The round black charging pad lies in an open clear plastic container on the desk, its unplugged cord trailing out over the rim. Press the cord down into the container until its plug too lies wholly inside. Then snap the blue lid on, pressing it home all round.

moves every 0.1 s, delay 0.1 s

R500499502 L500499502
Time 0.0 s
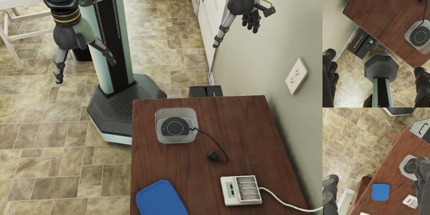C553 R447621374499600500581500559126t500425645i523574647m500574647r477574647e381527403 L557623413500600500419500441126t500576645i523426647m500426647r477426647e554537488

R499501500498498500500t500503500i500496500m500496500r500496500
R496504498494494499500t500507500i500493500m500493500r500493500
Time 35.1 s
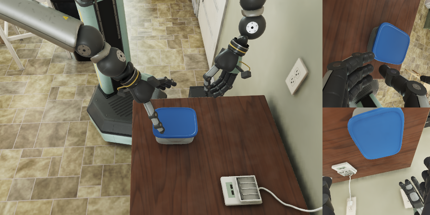C553 R502660370561580498514492599126t500415640i523583642m500583642r477583641e391569387 L542661390457585469416450478008t500514645i523488647m500488647r477488647e564572486

hold
hold
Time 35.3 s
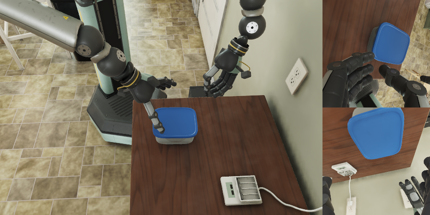C553 R502660370561580498514492599126t500415640i523583642m500583642r477583641e391569387 L542661390457585469416450478008t500514645i523488647m500488647r477488647e564572486

hold
hold
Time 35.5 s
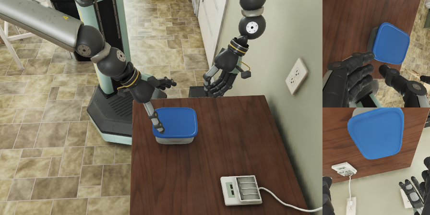C553 R502660370561580498514492599126t500415640i523583642m500583642r477583641e391569387 L542661390457585469416450478008t500514645i523488647m500488647r477488647e564572486

hold
hold
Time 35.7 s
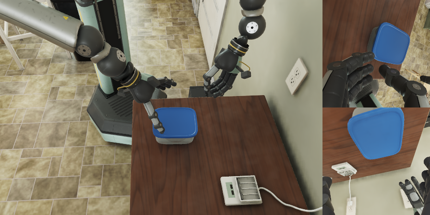C553 R502660370561580498514492599126t500415640i523583642m500583642r477583641e391569387 L542661390457585469416450478008t500514645i523488647m500488647r477488647e564572486

done
